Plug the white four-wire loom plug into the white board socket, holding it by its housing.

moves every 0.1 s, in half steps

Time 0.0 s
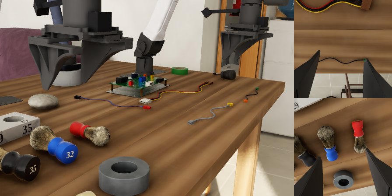C515 R470536387499600502565499576075 L565538499499600500564501576075

R500500500500500500465
R509500518500492497500
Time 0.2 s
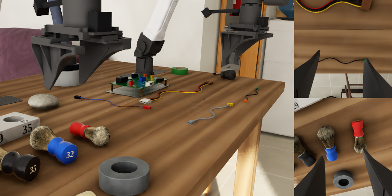C515 R470536387499600502565499576056 L565538499499600500564501576075

R525502549500480493500
R541506581499466488500
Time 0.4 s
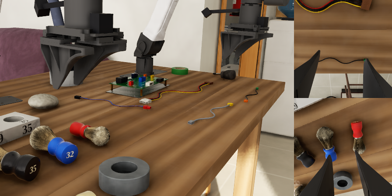C515 R470537389499600503563499578040 L565538499499600500564501576075

R560508610499454486500
R570506623497446480500
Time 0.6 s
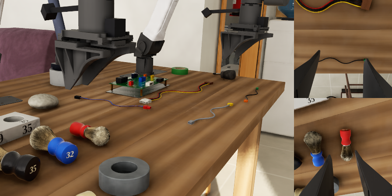C515 R474538398499600503553498585040 L565538499499600500565501576075

R572504621498446477500
R565506619499446478500
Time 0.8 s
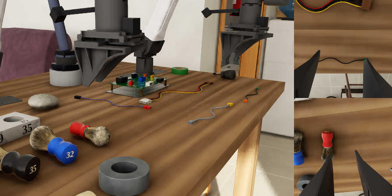C515 R479539408503600503540496591040 L565538499499600500564501576075

R558506617499446478500
R554516612500446483500
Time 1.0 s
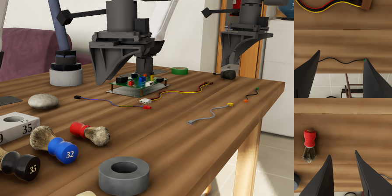C515 R483540417506600503528495596040 L565538499499600500564501576075

R551528607502446486500
R550536603502444486500
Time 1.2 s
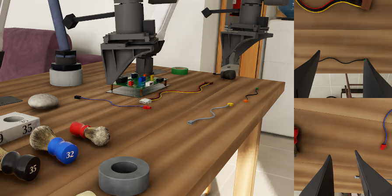C515 R486542425507600504515495599040 L565538499499600500564501576075

R550538600502444486500
R550540595502444486500
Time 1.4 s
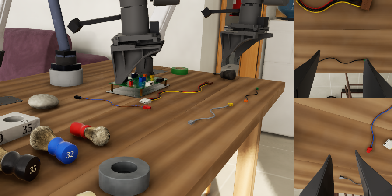C515 R489543432510599505501494600040 L565538499499600500564501576075

R549540591502444486500
R544542585503444488500
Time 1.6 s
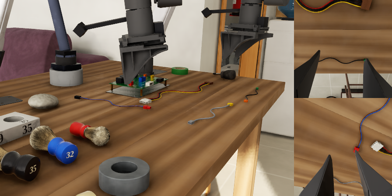C515 R493545439513599507488495599040 L565538499499600500564501576075

R538542577502442489500
R533542573502442489500
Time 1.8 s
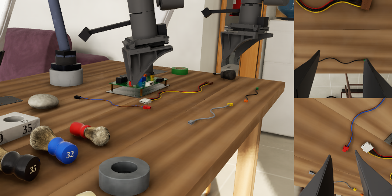C515 R495547445515598509475495597040 L565538499499600500564501576075

R531544567503440488500
R528546564503440488500
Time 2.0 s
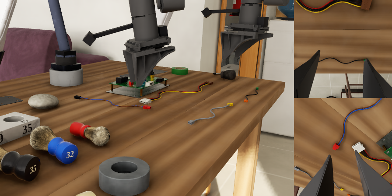C515 R497549449517598511463496593040 L565538499499600500564501576075

R526546561503440488500
R523546558503440488500
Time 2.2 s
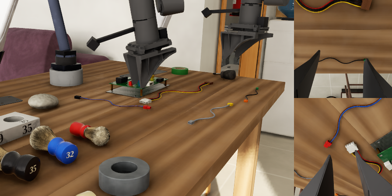C515 R499551453518597513451497587040 L565538499499600500564501576075

R520546553503440488500
R518544547503444488500
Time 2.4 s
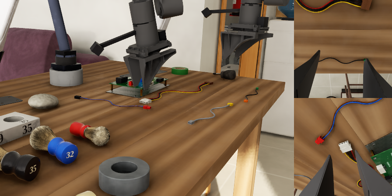C515 R500553457519597516440498580040 L565538499499600500564501576075

R519542538503448488500
R517538532504454489500
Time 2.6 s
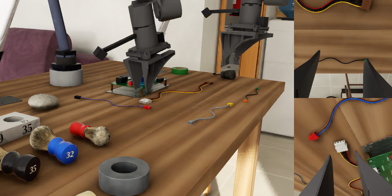C515 R501555459520596519431500573040 L565538499499600500564501576075

R516534525504460492500
R511530522504468495500
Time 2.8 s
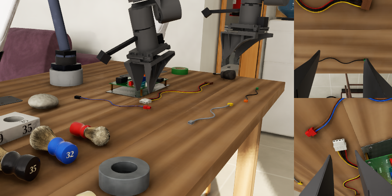C515 R502556461521596521426501567040 L565538499499600500564501576075

R508526517502476496500
hold
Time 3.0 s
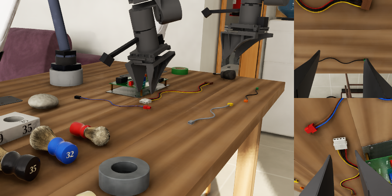C515 R503556461521595522422503563040 L565538499499600500564501576075

hold
hold
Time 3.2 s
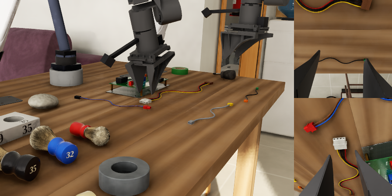C515 R503557462521595522421503562040 L565538499499600500564501576075

hold
R498518507502496503496
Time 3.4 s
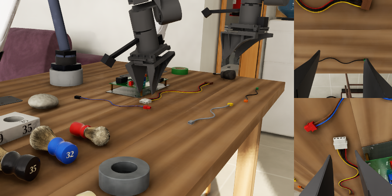C515 R503557462522595522421503561037 L565538499499600500564501576075

R503520500502506506500
R508524494503516508500
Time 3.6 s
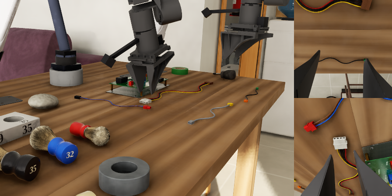C515 R503557461521595522421503562036 L565538499499600500564501576075

R511530492503522510500
R515530494503522510500
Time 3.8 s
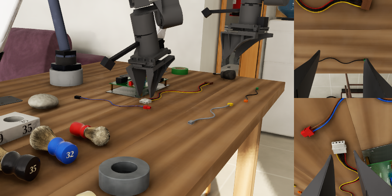C515 R503559461519596522424500565036 L565538499499600500564501576075

R516526495503520508500
R514522495502514506500
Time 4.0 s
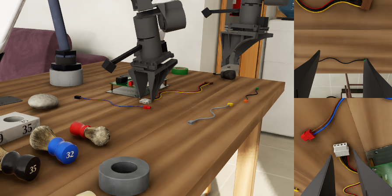C515 R504561461519596521427499568036 L565538499499600500564501576075

R510518497
R509516498501506504500
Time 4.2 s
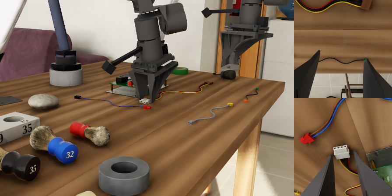C515 R504562460518596521428498569036 L565538499499600500564501576075

hold
hold
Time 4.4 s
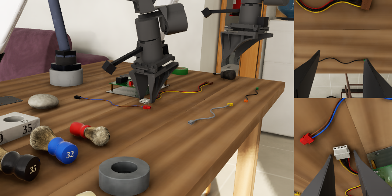C515 R504562460517596521428498569036 L565538499499600500564501576075

R509510506500500500500
R510512510500496500500
R510514513
R510516510500496500464
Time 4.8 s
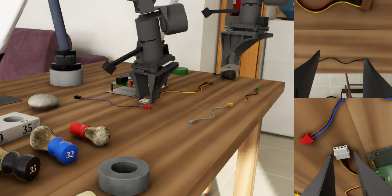C515 R504562461517596521428498569036 L565538499499600500564501576075

R509518508500498503500
R508520507
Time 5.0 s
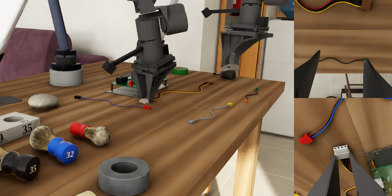C515 R504562461517596521428497569021 L565538499499600500564501576075

hold
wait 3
R506500505498506504500
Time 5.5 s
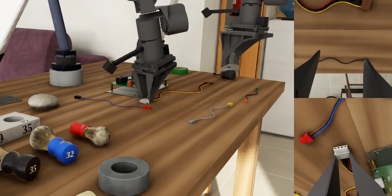C515 R504562461517596521428497569021 L565538499499600500564501576075

R508480507496514505500
R513468510494528509500
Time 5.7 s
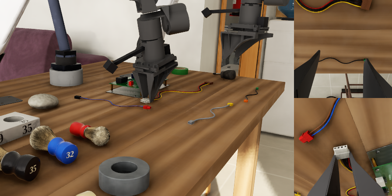C515 R505561462516596521429497571021 L565538499499600500564501576075

R517464512493540510500
R518470514493550510500
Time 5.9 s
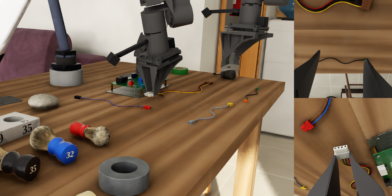C515 R508557463519596519435498576021 L565538499499600500564501576075

R512484513492554513500
R505496514492558516500
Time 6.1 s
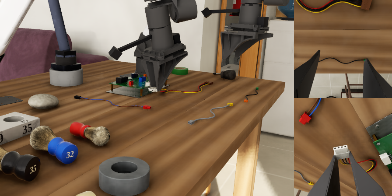C515 R510555464520597516444498583021 L565538499499600500564501576075

R506502518492560516500
R510504523492562513500
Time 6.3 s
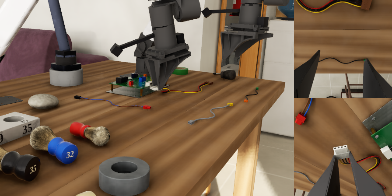C515 R511554465519597513455497589021 L565538499499600500564501576075

R512506526493562510500
R513508528493562508500
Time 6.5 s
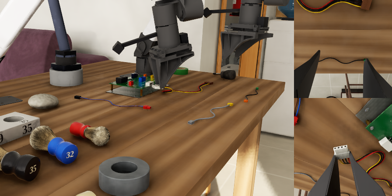C515 R513554467520598510467497594021 L565538499499600500564501576075

R513510528493562508500
R513512528494562505500
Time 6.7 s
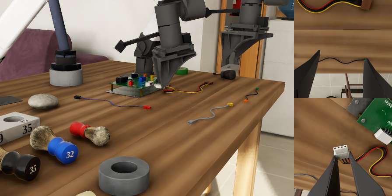C515 R514554469520598506479498598021 L565538499499600500564501576075

R513514528494564505500
R509516528494564502500
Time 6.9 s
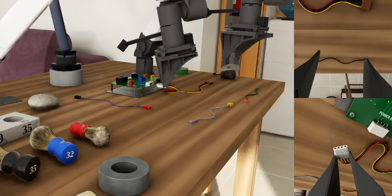C515 R515554471521598503493498600021 L565538499499600500564501576075

R506518528494564502500
R500526527493562500500
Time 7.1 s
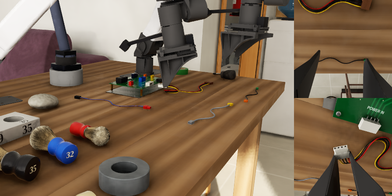C515 R516555473521598500506499600021 L565538499499600500564501576075

R499528526494562499500
R501510524497562492500
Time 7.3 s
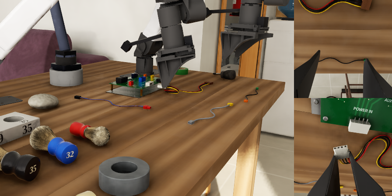C515 R516555475521598496519500598021 L565538499499600500564501576075

R502488523499560486500
R500484517501556484500
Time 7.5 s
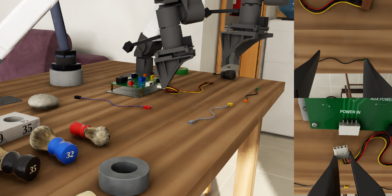C515 R515556476522597493531500595021 L565538499499600500564501576075

R497482512501550484500
R502474509501542482500
